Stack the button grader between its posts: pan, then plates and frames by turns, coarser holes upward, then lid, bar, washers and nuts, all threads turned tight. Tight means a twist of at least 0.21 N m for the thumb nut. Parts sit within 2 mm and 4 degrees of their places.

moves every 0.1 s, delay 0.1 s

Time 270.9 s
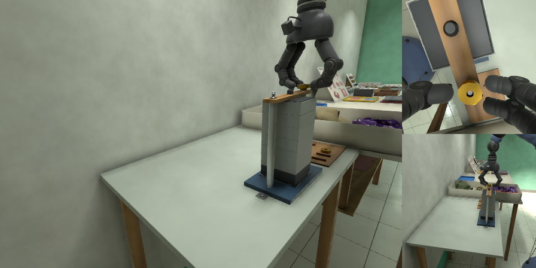C517 R565515383500600500453500588036t500470658i515528660m485529659e646393445

hold
R500498499500498500500
hold
hold
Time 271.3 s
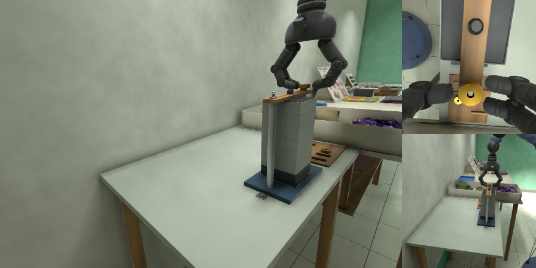C517 R565515382500600500431500572036t500470658i515528660m485529659e646393445

R501499499500503500500t500503500i500497500m500498500
R501499499500506500500t500511500i500489500m500490500
R501499499500507500500t500511500i500489500m500489500e502500501
R501499499500507500500t500500499i500499499m500499500
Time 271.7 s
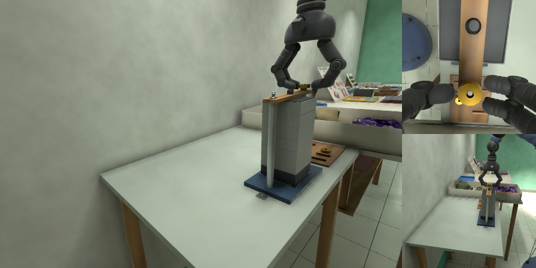C517 R565516383500600500434501575030t500474658i515525660m485526660e646393445

R500498498501507500500t500503497i500499497m500499498
R500499499500508500500t500509494i500493495m500495496
R500499499500515500500t500515492i500489494m500489494
R500498499500523500500t500513493m500491496
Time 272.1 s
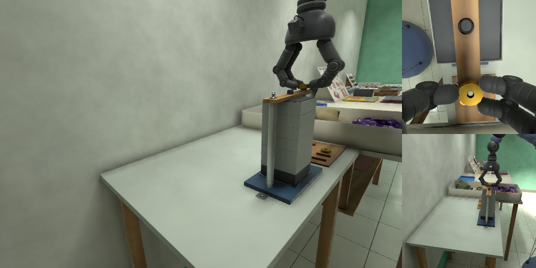C517 R565516382500600500443500582020t500478657i515520658m485521658e646393445

R500498499500534500500t500515493i500488496m500491498e503504503
R500498500500543500500t500515493
R501498500500546500500t500516493i500488496e503506504
R501499500500548500500t500516492i500488495m500491496
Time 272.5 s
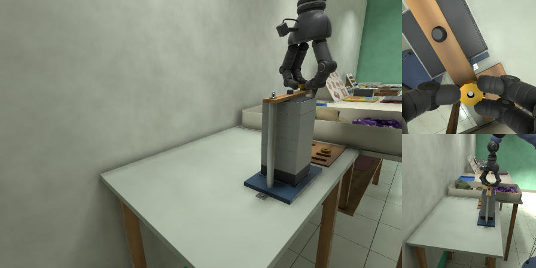C517 R565516382500600500489500599016t500479657i515518658m485517658e646394446

R501499500500548500500e502506504
R502499500500548500500t500515492m500492496
R502499500500547500500t500514493i500489495m500493497e503507504
R502499500500548500500t500513493i500490495
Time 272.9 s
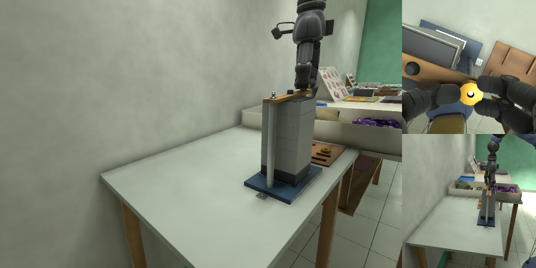C517 R565515382500600500558500582016t500479657i515518659m485517658e646395446

R503499500500548500500e503507504
R503499500499547500500m500494497
R503499499500547500500i500491496e503506504
R503499499500548500500m500494498
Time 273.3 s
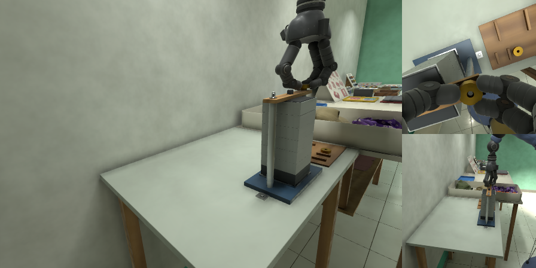C517 R564515382500600500597500523016t500479658i515518659m485517658e646397447

R503499499500548500500e502506503
R504499498500548500500
R504499498500548500500e502506503
R504499498500548500500e502505503
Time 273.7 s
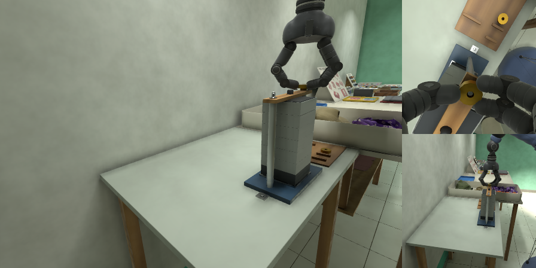C517 R564516383500600500588500453016t500479658i515518659m485517658e645399448

R503499498500548500500e501506503
R503499497500547500500t500512493
R503499497500547500500e501507503
R503499497500547500500
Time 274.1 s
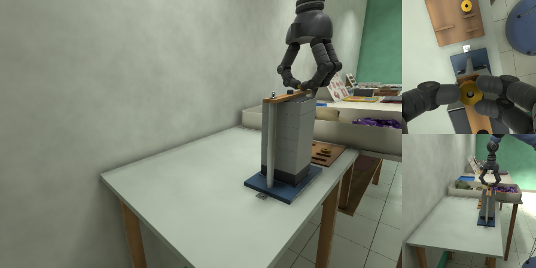C517 R565516383500600500534500406016t500479658i515517659m485517658e645400449

R502499497500547500500e502505503
R502499497500548500500
R502499497500548500500e503505503
R501499497500548500500
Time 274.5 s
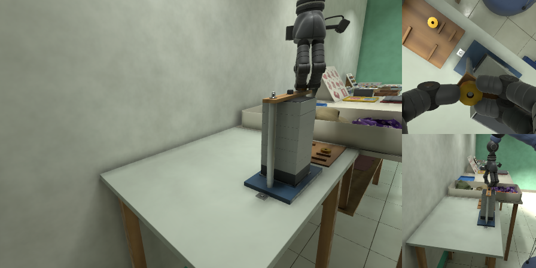C517 R565516383500600500464500407016t500479657i515517659m485517659e645402449

R501499497501548500500
R500499498500548500500e500505501
R500499498500548500500
R500499498500548500500e501505502
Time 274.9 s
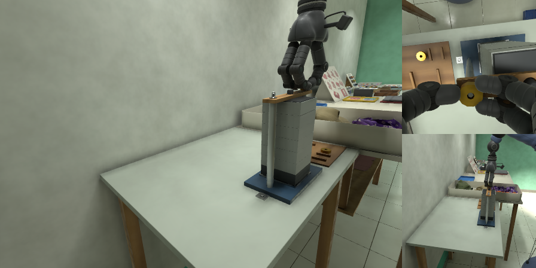C517 R565516383500600500411500454016t500479657i515516659m485519659e646403450

R499499499500540500500t500513494m500490496
R499499501500521500500t500514494i500495497m500486494
hold
R500499503t500512495i500499499
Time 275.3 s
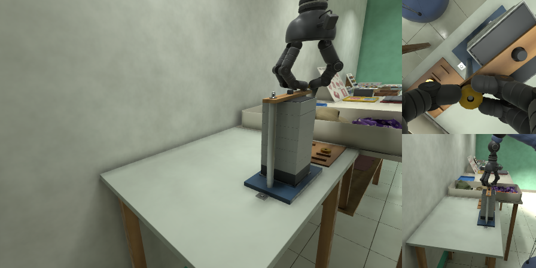C517 R565516381500600500400500505014t500480657i515511657m485522660e645404450

hold
R500499503499510499500t500511495i500497498m500488496
R500499503499529499500e504504503
R500499503500534500500t500510496i500498499m500488496
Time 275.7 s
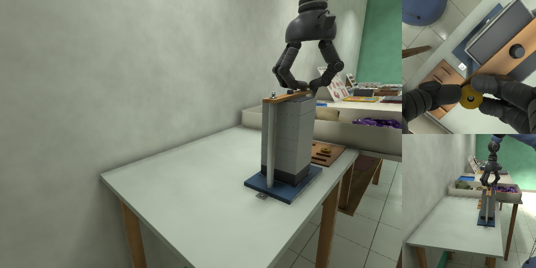C517 R565516381500600500401500516015t500480657i515511658m485523660e645404450

R501499504500519500500m500488496
R501500502499506500500i500496498m500491496
Rt500510495m500492497
hold
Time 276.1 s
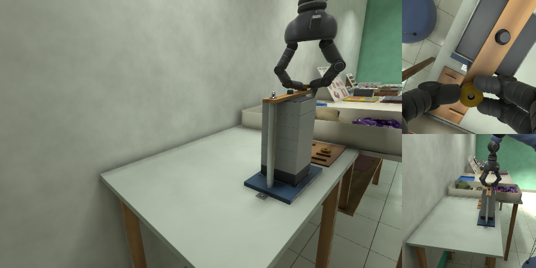C517 R565516382500600500408500539016t500479658i515515659m485521660e645404450

Rt500506498i500497499m500496499
R500499502t500501500i500499500m500499500
R500494501t500499500i500501500m500501500e505496500
R501484501t500498500i500503500m500503500e509483495
R506475503t500497499i500503499m500504499e517479495
R514470507t500494499i500508496m500507499e527487500
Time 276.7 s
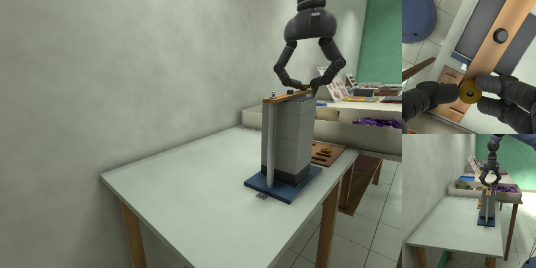C517 R565514382501600500408501540021t500477659i515518663m485522661e646401449

R522470514500493501500t500494500i500508494m500506500e538497507
R528487515500475501500i500508499m500504500e537508510
R528498515500462500500i500504501e533513510
R526505514500458500500e532516510
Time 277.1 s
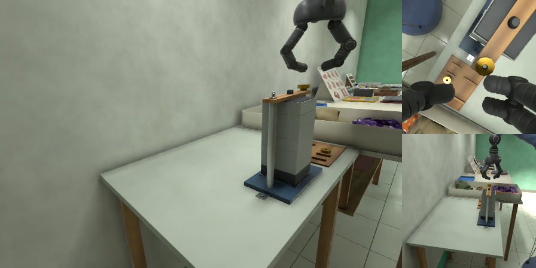C517 R575505389500600500401500515035t500471658i515528659m485529660e663400452

R524510513501458500500e529518510
R522516512501458500500e523521509
R519521512501457499500e520522510
R515525511501457500500e515522508
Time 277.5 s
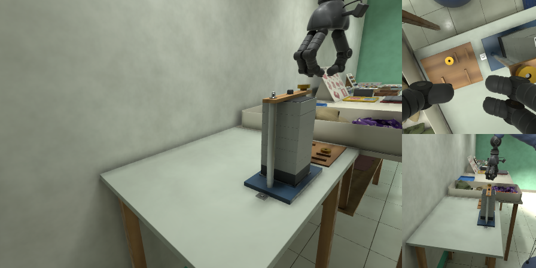C517 R584510395500600499409499459036t500470659i515529660m485529660e672405456

R512528509501456500500e512522508
R509527507501460500500e507520506
R507523505501467500500e507516505
R506520503500470500500e507517505
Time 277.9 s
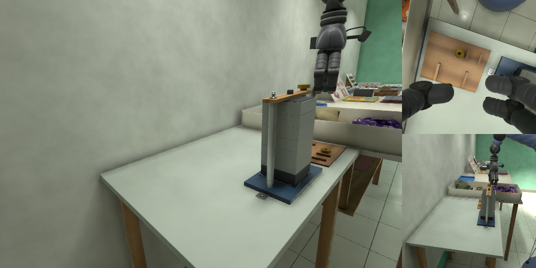C517 R589522400500600500451500413036t500470659i515529660m485529660e676414459

R507522502500467500500e507523507
R508527503501461501500e507522506
R509530502501457501500
R508531500500456500500
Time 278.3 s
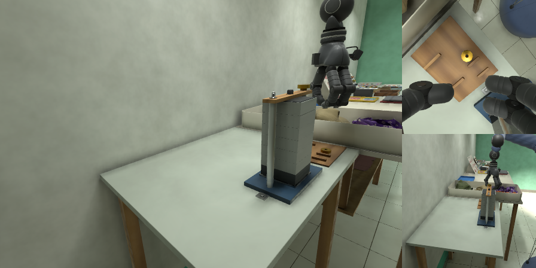C517 R592533402500600500503500400036t500470659i515529660m485529660e678421461

R508531500500456500500e504517504
R507531499500456501500e504514503
R506532498500459501500
R505534498501468501500
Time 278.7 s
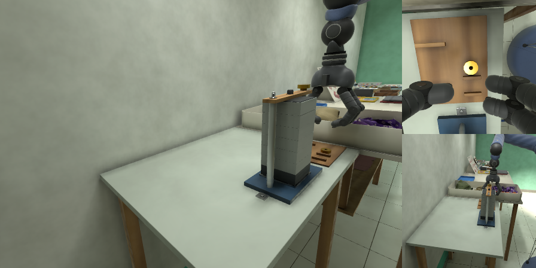C517 R595548403501600500565499424036t500470659i515529660m485529660e677427463

R503533499501478501500
R502526499500489500500e498519503
R501517499e502520503
R501508499
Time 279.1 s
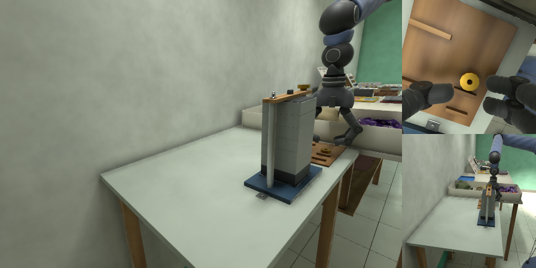C517 R597563403501600500588499452036t500470659i515529660m485529660e674434464

hold
hold
hold
hold
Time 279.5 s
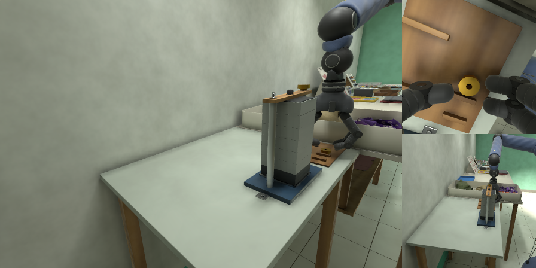C517 R597565403501600500588500452036t500470659i515529660m485529660e674437464

R500503499t500503500i500499500m500498500
R500507499t500507500i500495500m500495500e506512503
R500508499t500506500e506516503
R501507499i500495500m500495500e505513502
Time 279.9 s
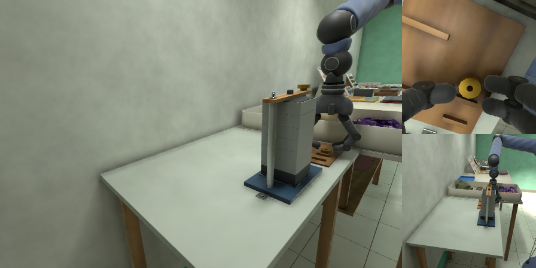C517 R597567403500600500588500452029t500475659i515526660m485526660e674439464

R501505499i500495500m500495500e504512501
R501505499t500501500i500495500m500495500e504511501
R500503499500501501500t500502500i500495500m500495500
Rt500498500i500495500m500501500
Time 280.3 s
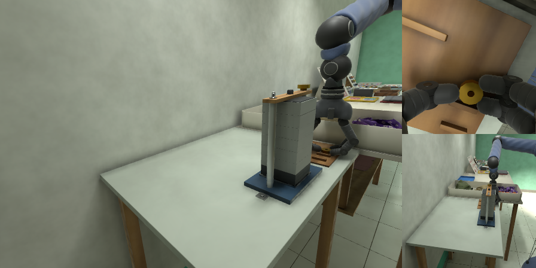C517 R597570403501600500588499452021t500477659i515520660m485521660e674443465

Rt500501499i500499499m500499499
Rt500504497i500498498m500497498
hold
Ri500499499m500498499
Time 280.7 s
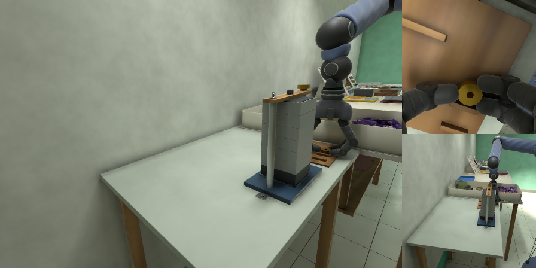C517 R597571403500600500587500451019t500477658i515519659m485519659e675444465

R501497498t500503499m500498499
R501494498i500498499
R500490499t500504499i500496499m500496499
R500482499
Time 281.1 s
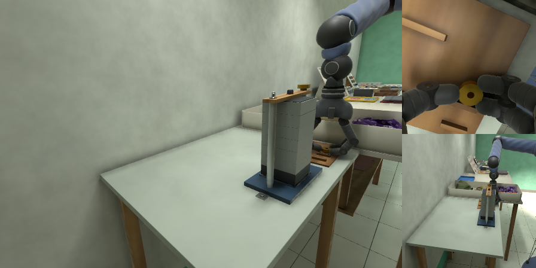C517 R597569403500600500587500451019t500478657i515519659m485519659e675444465

R500473499500498500500t500505499m500495499
R500462498500491500500i500496499
R499454497501481500500t500506498i500495498m500495498e507484497
R498451496501468499500i500494498m500494497e505482498
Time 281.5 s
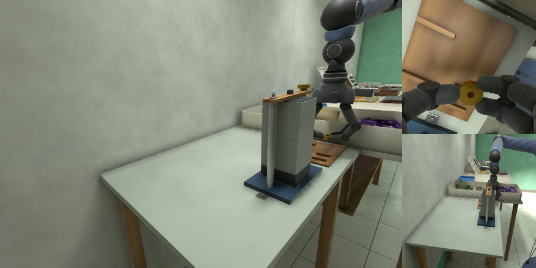C517 R597556403499600500592501460018t500478658i515519660m485519660e679441465

R496451494501458499500t500506497e503483498
R494452492500454499500t500507497e499482497
R492453491500453499500m500494498e495478496
R489454488500452500500e492476495
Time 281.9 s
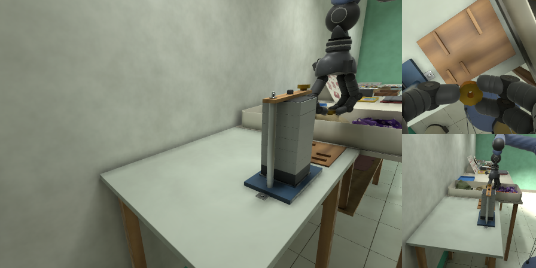C517 R595535400500600500598500522017t500479658i515518660m485518659e679432464

R486456484500452500500e486475494
R482460479500453500500e478473492
R478465475500454499500
R473470472500454499500
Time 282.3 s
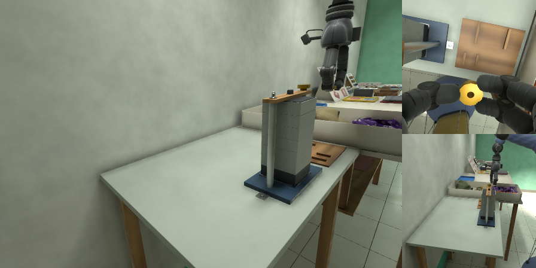C517 R588517393500600500558500582017t500479658i515518660m485518660e672419460

R470475470500453500500e463474488
R468480471500453500500e463475486
R466484472500453500500e461475483
R463491474499454500500e463470479
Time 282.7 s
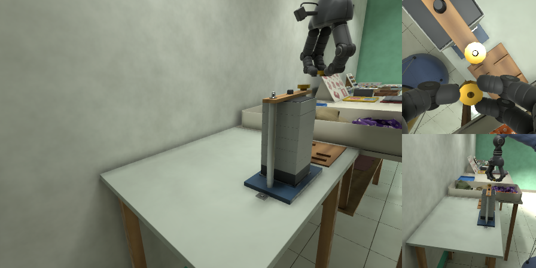C517 R574507380501600501489500599017t500479658i515518660m485518660e654406453

R460497476499456501500e463473478
R458500476500467501500e462473475
R456501476500481501500e460478473
R456500476500492501500e461489478
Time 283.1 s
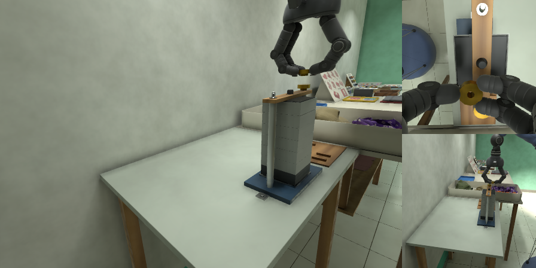C517 R556506369501600501437500578017t500479658i515518660m485518660e635392441

R459500477e462496480
R469500483499500501500e472500486
R479499488
R490499493
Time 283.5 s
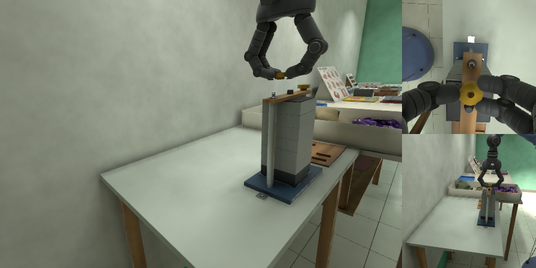C517 R540507360501600500433501575017t500479658i515518660m485518660e618387430

hold
R501498499
hold
R500499498
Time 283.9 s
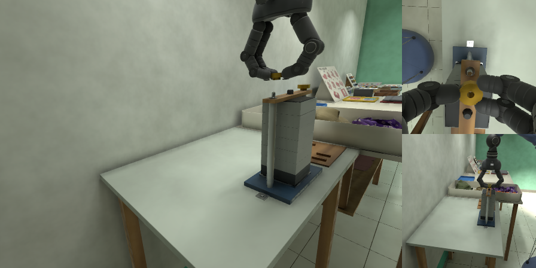C517 R539507359500600499434501575017t500479658i515518660m485518660e616388429

R496502494
R493505490
R495506492
R499507496
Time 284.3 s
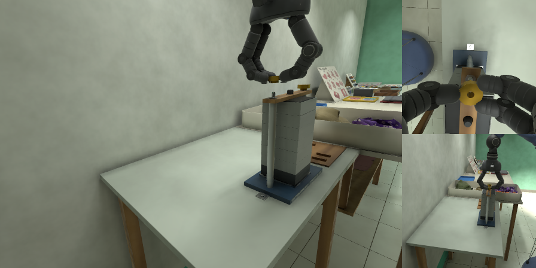C517 R536509356500600500434501575017t500479658i515518660m485518660e613388427

R501507499
R501507499
R501506498
R500504498
